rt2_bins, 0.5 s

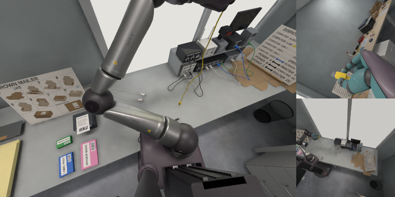R 387 -140 670, 57 -82 0, -82 -57 0, 3, tips 16 34 124, 16 59 125, 7 45 63, -10 43 55, -22 42 51. Base. Head -6 61. Camera 7 148 750, 48 -6 -87, -11 -99 0

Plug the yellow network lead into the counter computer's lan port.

0 128 128 129 128 128 128 255 128 128 128 128 128 128 128 128 128 128 128 128 128 128 128 106 101 128 128 128
